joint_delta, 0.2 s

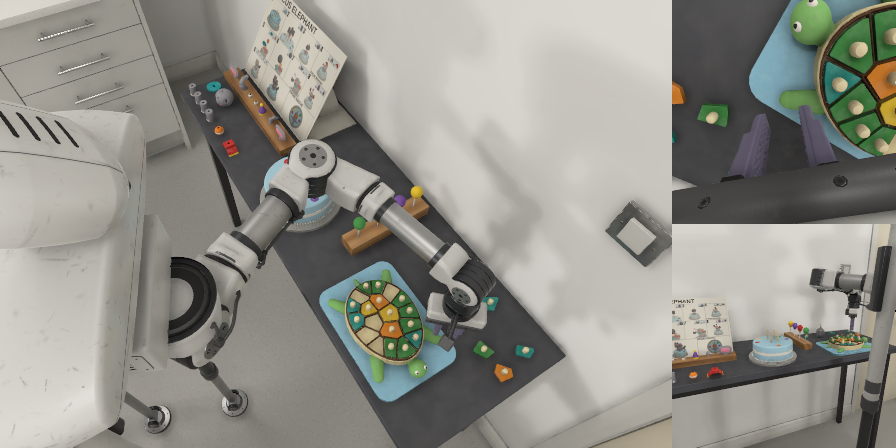R joints -55 95 99 107 87 80 60, 722 17 861, -1 -1 -100, -93 37 1, 29. Torso joints 642. Base. Camera 424 -318 1828, 9 56 -83, 99 -16 0

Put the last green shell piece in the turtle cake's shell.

R581478513379504492424500 B500500500
